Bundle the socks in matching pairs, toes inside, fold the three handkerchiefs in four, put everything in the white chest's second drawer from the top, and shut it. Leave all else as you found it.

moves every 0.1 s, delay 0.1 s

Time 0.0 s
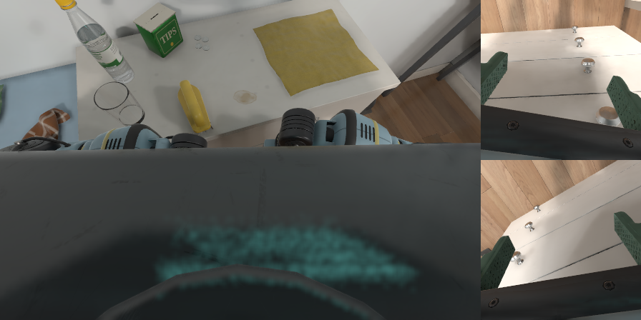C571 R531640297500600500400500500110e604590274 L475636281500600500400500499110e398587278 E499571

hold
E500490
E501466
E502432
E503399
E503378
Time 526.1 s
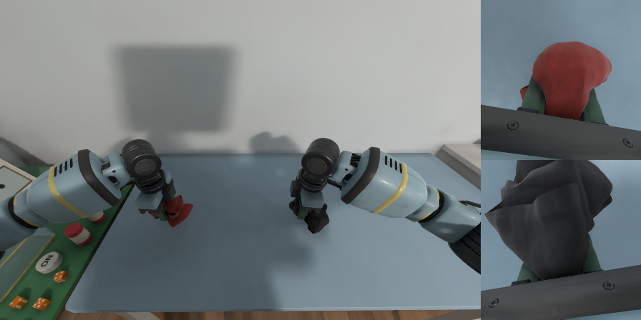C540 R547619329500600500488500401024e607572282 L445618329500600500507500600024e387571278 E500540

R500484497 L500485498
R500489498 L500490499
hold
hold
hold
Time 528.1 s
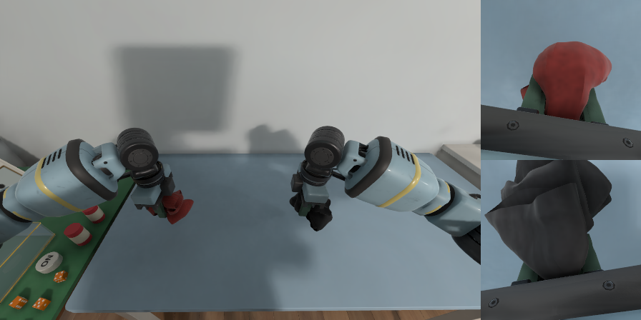C540 R544609325500600500490500401024e607570283 L448609325500600500506500600024e387569279 E500540

R491485488500498499500e500485505 L516486488e503484508
R490486487500498500500e499486505 L515486488e504486508
R489486487500498500500e499484504 L515485488500499500500e505487507
R490485487500498500500e498487504 L515485488e505485507
R489485487499498500500e496490504 L515486487499499500500e506486508
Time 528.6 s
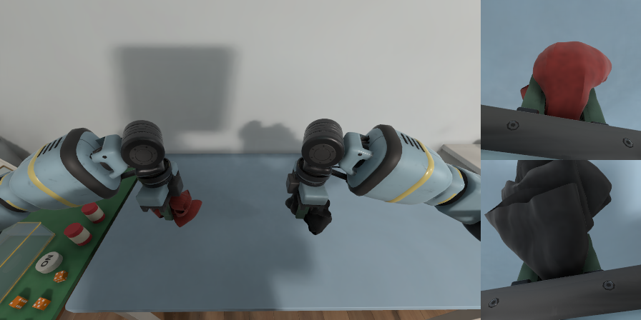C540 R539601319501600501493501400024e607561286 L457601318500600501504499600024e389563283 E500540

R490487487499498500500e496488505 L515487487e506486508
R490485488500498500500e497483505 L515485488e507483507
R491487488500498500500e497486504 L514486488500499500500e507486506
R494491493 L509491492
hold
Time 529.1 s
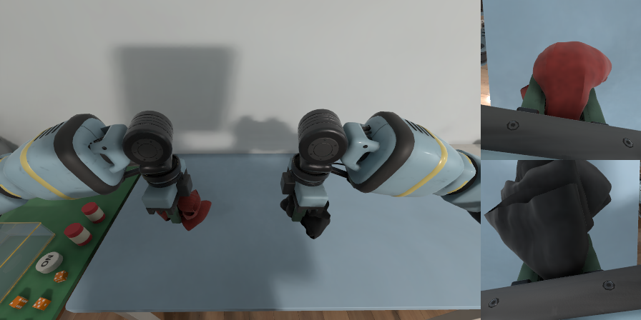C540 R533594312500600500497500400023e605554288 L464594312500600500503500600024e392554287 E500540

R499500500
hold
R500500500
hold
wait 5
B499498500
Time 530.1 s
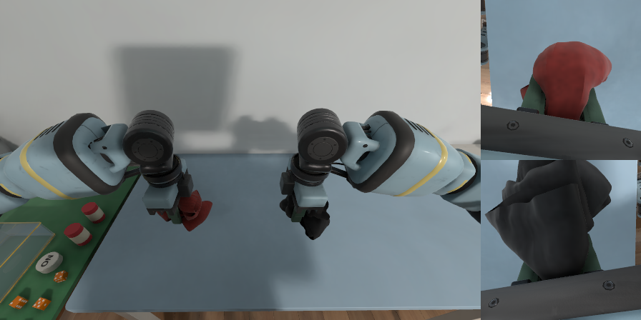C540 R533594312500600500497500400023e604554288 L464594312500600500503500600024e393554287 E500540

B499497500
B498495500
B498494500
B497493500
B497492500
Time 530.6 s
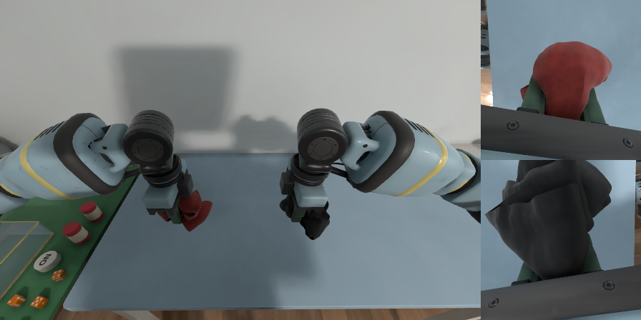C540 R533594312500600500497500400023e604554288 L464594312500600500503500600024e392554287 E500540

B497492500
B497491500
B497490500
B496490501
B496491501
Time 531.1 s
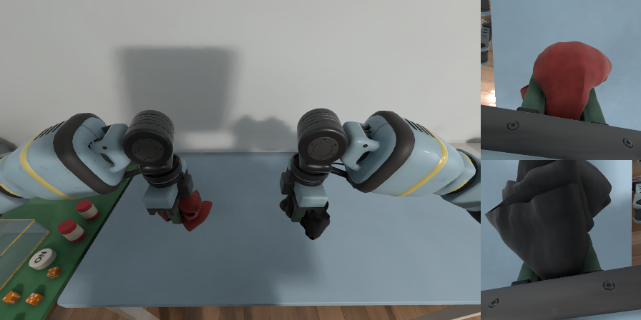C540 R533594312500600500497500400023e604554288 L464594312500600500503500600024e392554287 E500540

L500500500 B496491500
B497491500
B497491500
B497492500
B497493500
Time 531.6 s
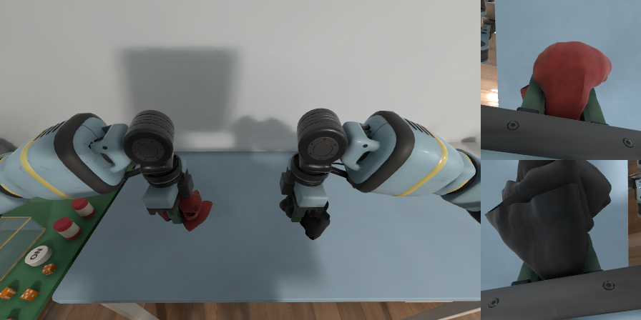C540 R533594312500600500497500400023e604554288 L465594312500600500503500600024e392554287 E500540

B498495500
B499496500
B499497500
hold
hold
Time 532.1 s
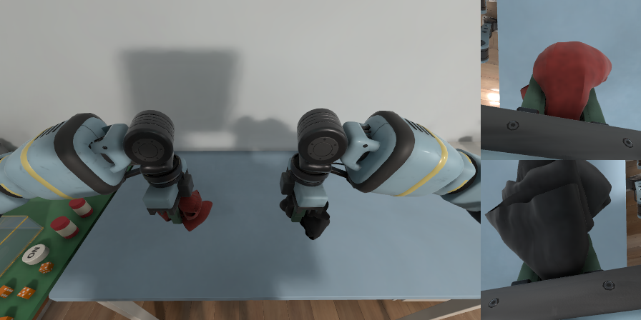C540 R533594312500600500497500400023e604554288 L465594312500600500503500600024e393554287 E500540

B500499500
B499497500
B498495500
B498494500
B498494500
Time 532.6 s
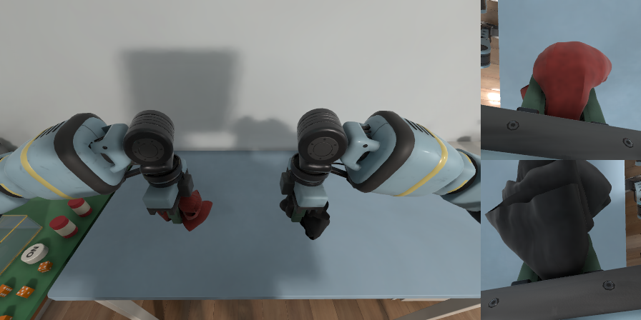C540 R533594312500600500497500400023e604554288 L465594312500600500503500600024e393554287 E500540

B497493500
B497492500
B497491500
B496490500
B496490500
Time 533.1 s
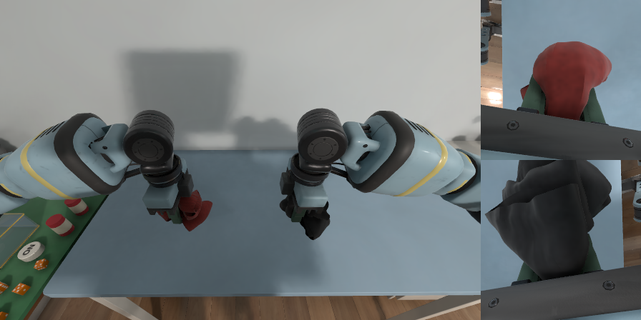C540 R533594312500600500497500400023e604554289 L465594312500600500503500600024e392554288 E500540

B496490501
B496490501
B497491500
B497492500
B497492500
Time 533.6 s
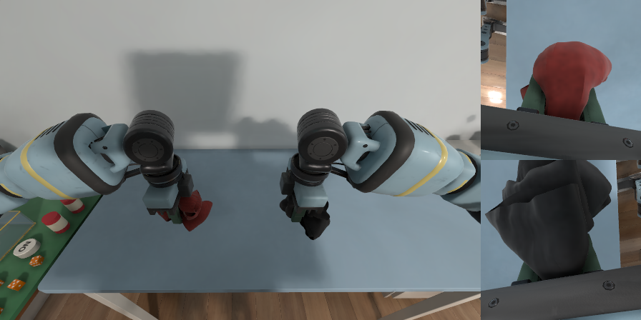C540 R533594312500600500497500400023e604554289 L464594312500600500503500600024e392554288 E500540

B497493500
B498494500
B499496500
B499497500
hold
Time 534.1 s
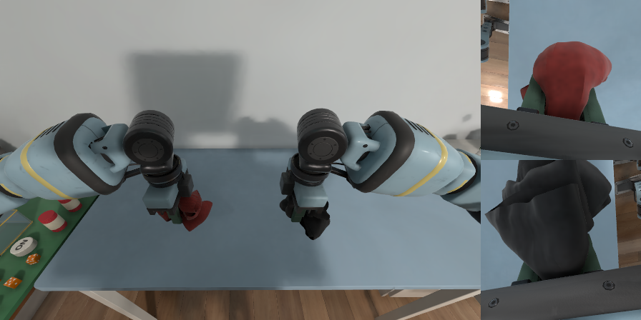C540 R533594312500600500497500400023e604554288 L464594312500600500503500600024e393554287 E500540

B499499500
B499499500
B499497500
B499496500
B498495500
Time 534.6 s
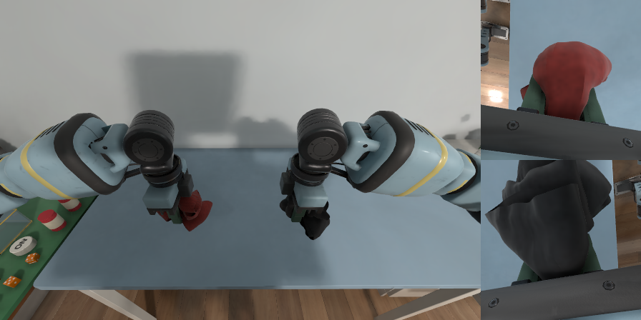C540 R533594312501600500497500400023e604554288 L465594312500600500503500600024e393554287 E500540

B498494500
B497492500
B497492500
B497491500
B497491500
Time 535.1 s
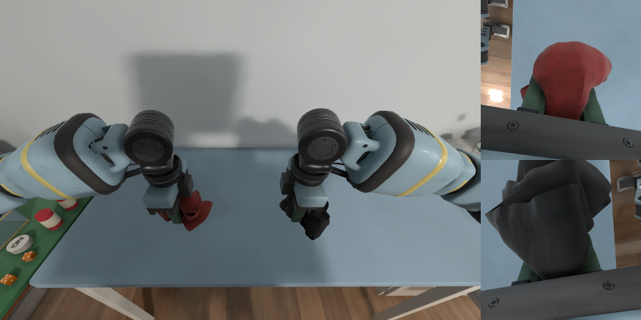C540 R533594312500600500497500400023e604554288 L464594312500600500503500600024e392554288 E500540

B496490501
B496490501
B496490500
B497491500
B497491500
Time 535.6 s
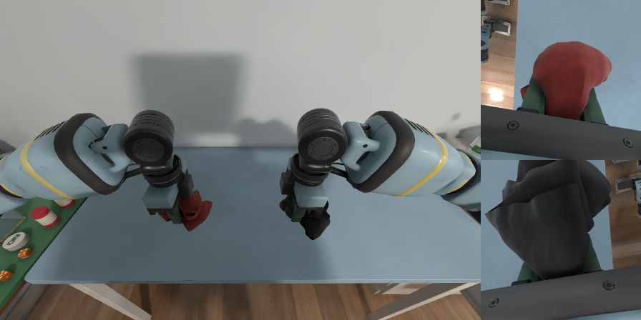C540 R533594312500600500497500400023e604554289 L464594312500600500503500600024e392554288 E500540

B497492500
B497493500
B498494500
B498495500
B499496500
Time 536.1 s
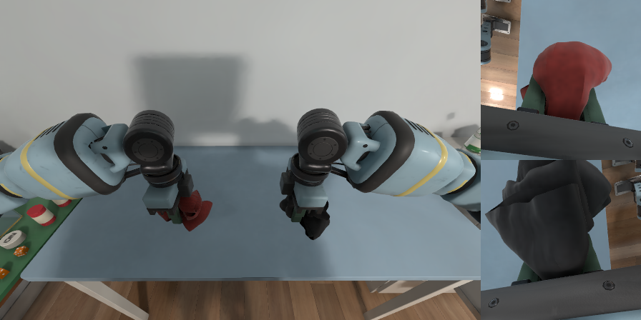C540 R533594312500600500497500400023e604554289 L465594312500600500503500600024e393554288 E500540

hold
B499499500
hold
B499498500
B499496500
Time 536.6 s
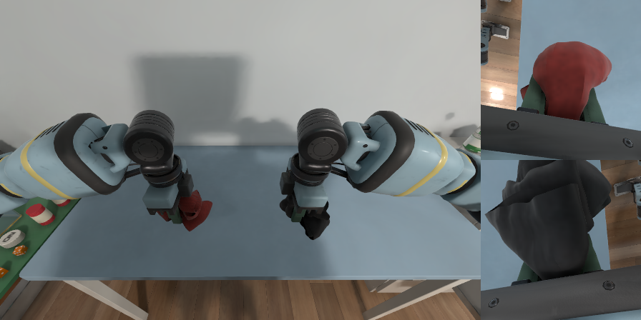C540 R533594312500600500497500400023e605554288 L465594312500600500503500600024e393554287 E500540

B498495500
B498494500
B498493500
B497492500
B496491500
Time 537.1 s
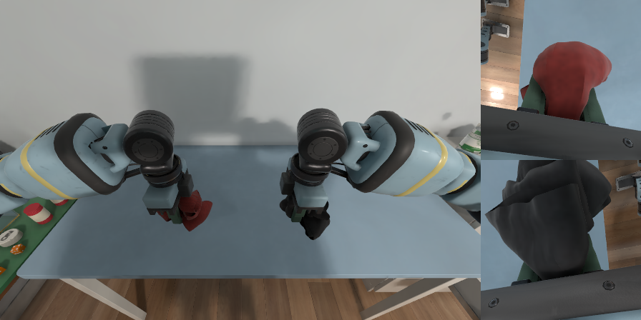C540 R533594312500600500497500400023e604554288 L465594312500600500503500600024e393554288 E500540

B496491501
B497491501
B497490500
B496490500
B496490500
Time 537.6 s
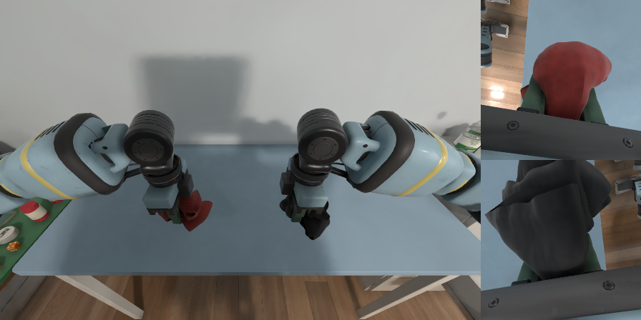C540 R533594312501600500497500400023e604554288 L465594312500600500503500600024e393554287 E500540

B497491500
B497492500
B497493500
B498494500
B498495500
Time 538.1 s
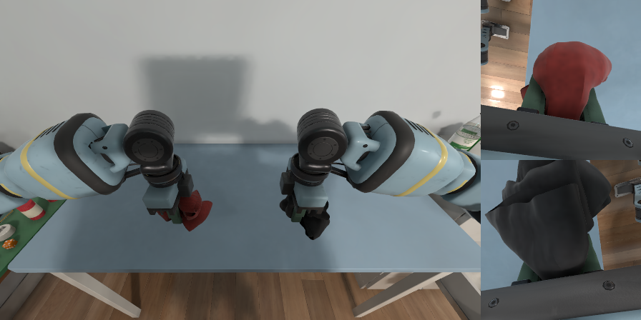C540 R533594312500600500497500400023e604554288 L465594312500600500503500600024e393554287 E500540

B498496500
B499497500
hold
hold
B499499500
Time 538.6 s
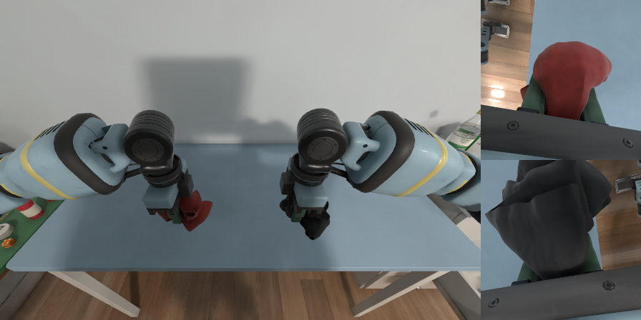C540 R533594312500600500497500400023e604554288 L464594312500600500503500600024e393554287 E500540

B499497500
B498495500
B498494500
B497493500
B497492500
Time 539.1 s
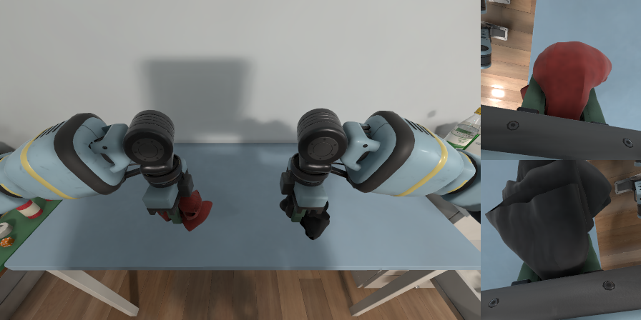C540 R533594312500600500497500400023e604554288 L465594312500600500503500600024e392554287 E500540

B497491501
B497491501
B496491500
B496490500
B496490500
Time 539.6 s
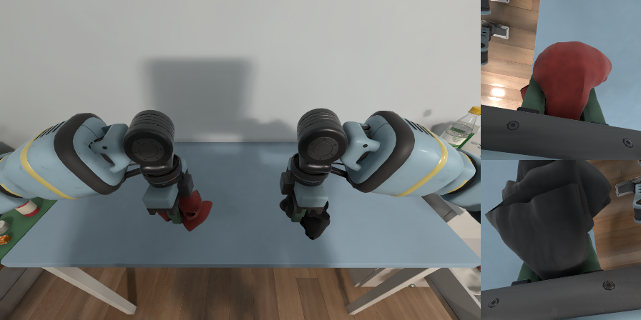C540 R533594312500600500497500400023e604554288 L465594312500600500503500600024e392554287 E500540

B497491500
B497491500
B497491500
B497492500
B497494500
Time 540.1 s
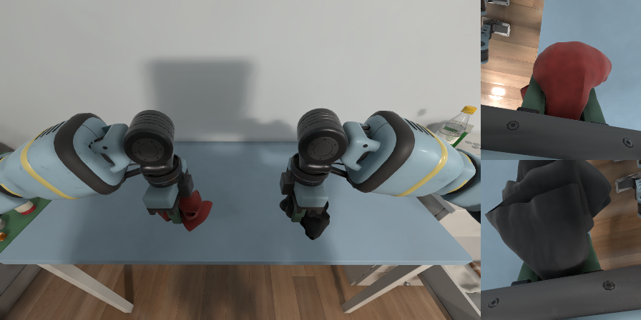C540 R533594312500600500497500400023e604554288 L465594312500600500503500600024e393554287 E500540

B498495500
B499496500
B499497500
hold
B500499500
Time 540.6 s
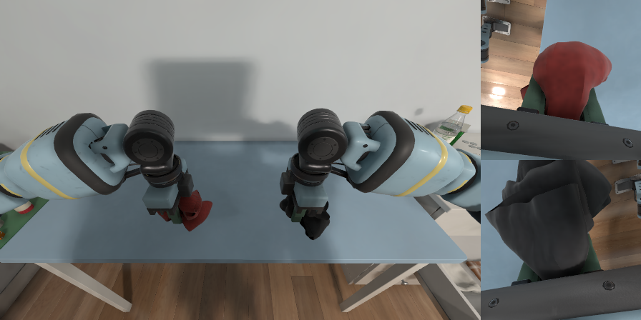C540 R533594312500600500497500400023e604554288 L464594312500600500503500600024e393554287 E500540

B500498500
B499497500
B498496500
B498495500
B497493500
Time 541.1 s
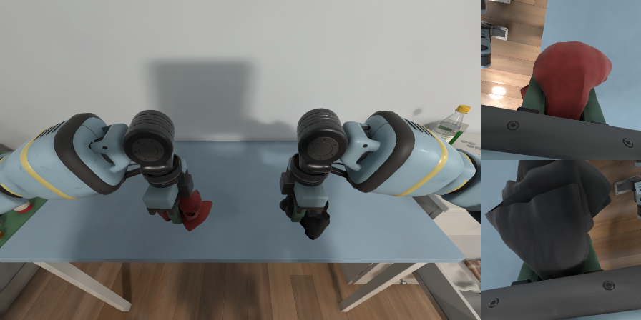C540 R533594312500600500497500400023e604554288 L465594312500600500503500600024e393554287 E500540

B497492500
B497492501
B497491501
B496491500
B496490500
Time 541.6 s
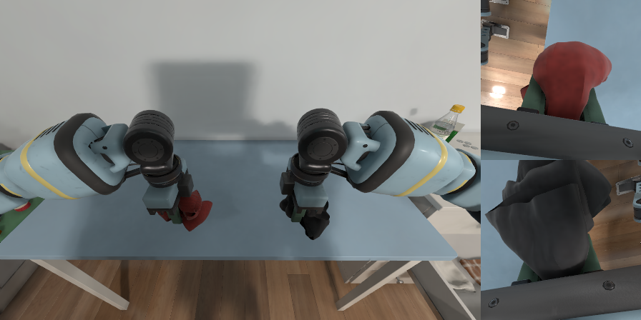C540 R533594312500600500497500400023e604554288 L465594312500600500503500600024e393554287 E500540

B496490500
B497490500
B497491500
B497492500
B497492500
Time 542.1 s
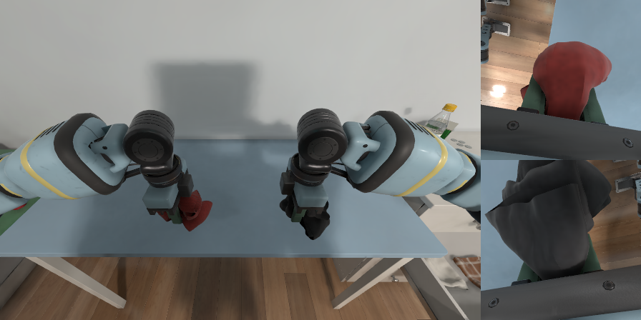C540 R533594312500600500497500400023e604554288 L464594312500600500503500600024e392554287 E500540

B497493500
B498494500
B498496500
B499497500
hold
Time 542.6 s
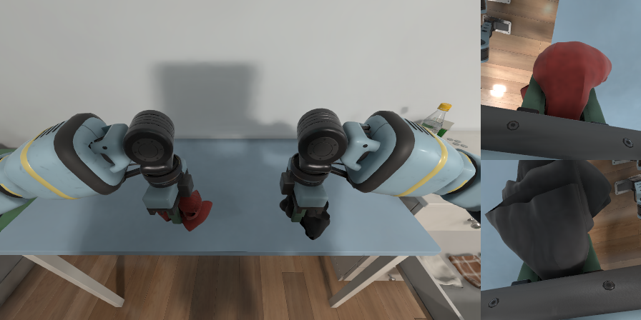C540 R533594312500600500497500400023e604554288 L464594312500600500503500600024e393554287 E500540

B500499500
B499499500
B499497500
B499496500
B498495500
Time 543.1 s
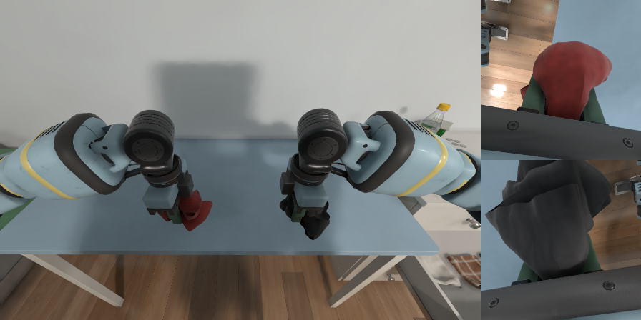C540 R533594312501600500497500400023e604554288 L465594312500600500503500600024e393554288 E500540

B497494500
B497492501
B497492501
B497491500
B497491500
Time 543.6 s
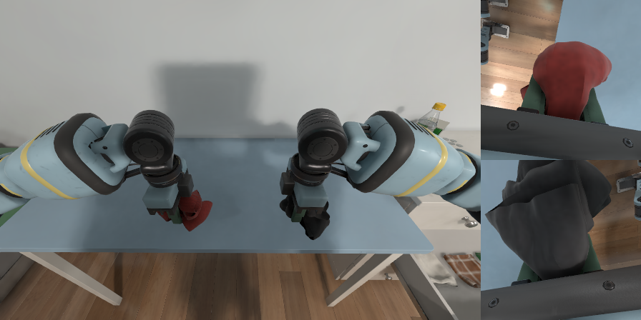C540 R533594312500600500497500400023e604554289 L464594312500600500503500600024e392554288 E500540

B496490500
B496490500
B496490500
B497491500
B497491500
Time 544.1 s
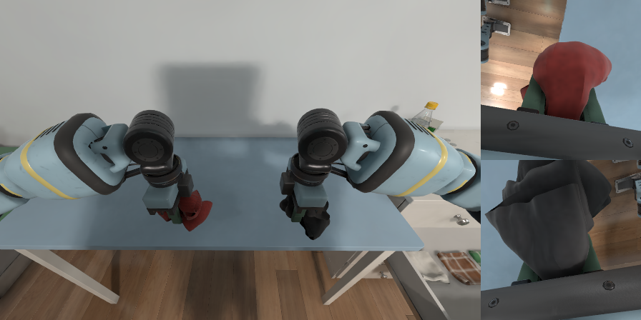C540 R533594312500600500497500400023e604554289 L464594312500600500503500600024e392554288 E500540

B497492500
B497493500
B498494500
B498495500
B499496500
